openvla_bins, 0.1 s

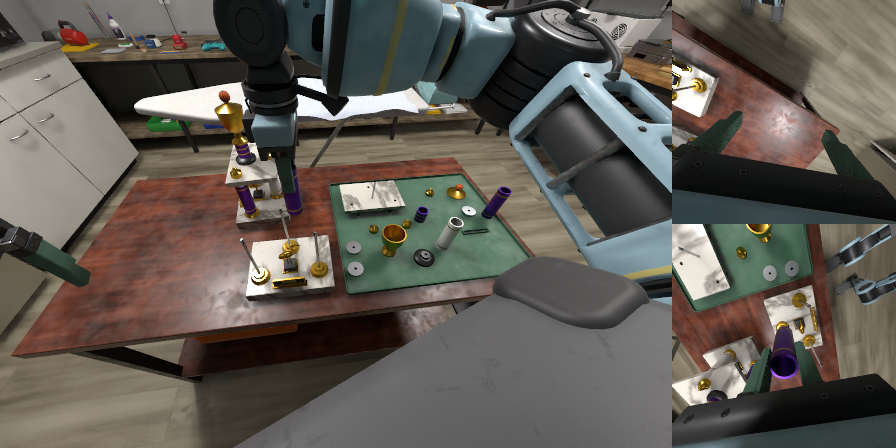R -82 -80 394, 0 65 76, 7 76 -65, 31. L -386 86 270, 0 65 76, -90 33 -29, 110. Base. Head -26 49. Camera 507, 0 -65 -76

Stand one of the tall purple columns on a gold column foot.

114 130 115 128 128 128 58 128 128 128 128 128 128 255 128 128 128 128 128
